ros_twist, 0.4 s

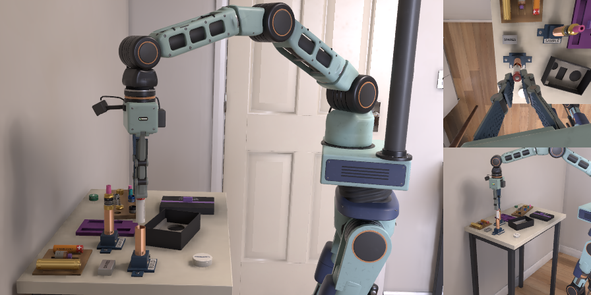R 473 489 182, 0 0 -100, 46 -89 -1, 17. Base. Camera 104 1507 498, 18 -96 -21, -98 -20 3

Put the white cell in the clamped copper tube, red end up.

twist: {linear: {x: 0.001, y: -0.002, z: -0.069}, angular: {x: 0.00, y: 0.00, z: 0.00}}
gripper: {position: 0.000}
cmd_vel: {linear: {x: 0.000, y: 0.000}, angular: {z: 0.000}}
